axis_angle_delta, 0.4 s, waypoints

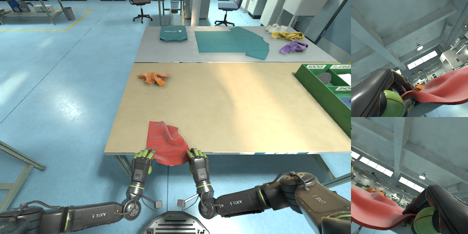R 405 -62 812, 85 24 -46, 48 0 88, 1, tips 15 38 125, 21 54 126, 2 54 126, -13 47 122, -28 49 109. L 401 106 812, 85 -23 -46, -48 1 -88, 0, tips 15 -46 121, 24 -58 125, 4 -57 124, -13 -52 122, -28 -55 109. Base. Head 0 50. Camera 98 1 1440, 64 0 -77, 0 -100 0

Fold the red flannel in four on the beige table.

right position: 1.8 -0.6 4.5; rotation: -0.10 0.98 -0.15 10.6; gripper: 0.0; thumb: 0.6 4.1 -2.3; index: -0.2 -2.4 -1.1; middle: 0.3 -1.4 -0.7; ring: 0.0 0.0 0.0; little: 0.0 0.0 0.0
left position: 2.0 0.2 4.7; rotation: 0.09 0.99 0.14 10.4; thumb: 0.4 -2.5 -1.4; index: -0.4 1.9 -0.9; middle: 0.1 1.0 -0.4; ring: 0.0 0.0 0.0; little: 0.0 0.1 0.0
base: 0.0 0.0 0.0
